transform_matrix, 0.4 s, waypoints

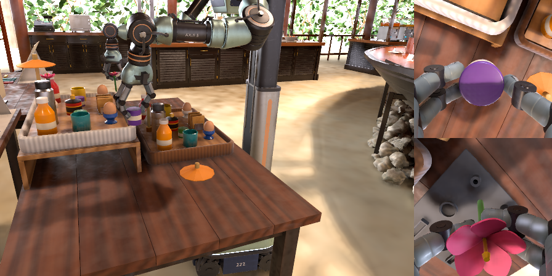R 579 -225 947, 0 0 -100, 87 -50 0, 3, tips 0 -13 129, 12 7 130, -12 7 130. L 471 470 996, 13 -23 -96, -87 -50 0, 36, tips 0 27 145, 12 -26 147, -12 -26 147. Base. Camera 442 1364 1259, -19 -91 -37, -98 20 3
right matrix: 0.500 0.866 0.001 0.579 0.866 -0.500 -0.001 -0.225 -0.001 0.002 -1.000 0.947; gripper: 0.003; thumb: 0.000 -0.013 0.129; index: 0.012 0.007 0.130; middle: -0.012 0.007 0.130
left matrix: 0.480 -0.867 0.132 0.471 -0.837 -0.498 -0.228 0.470 0.263 -0.001 -0.965 0.996; gripper: 0.036; thumb: 0.000 0.027 0.145; index: 0.012 -0.026 0.147; middle: -0.012 -0.026 0.147
base: 0.000 0.000 0.000

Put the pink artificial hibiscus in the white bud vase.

right matrix: 0.498 0.867 0.000 0.582 0.867 -0.498 -0.001 -0.224 -0.001 0.001 -1.000 0.945; gripper: 0.000; thumb: 0.000 -0.012 0.128; index: 0.012 0.006 0.130; middle: -0.012 0.005 0.130
left matrix: 0.481 -0.867 0.132 0.473 -0.836 -0.499 -0.228 0.471 0.263 -0.001 -0.965 0.995; gripper: 0.021; thumb: 0.000 0.019 0.143; index: 0.012 -0.021 0.146; middle: -0.012 -0.020 0.145
base: -0.027 -0.008 -0.062
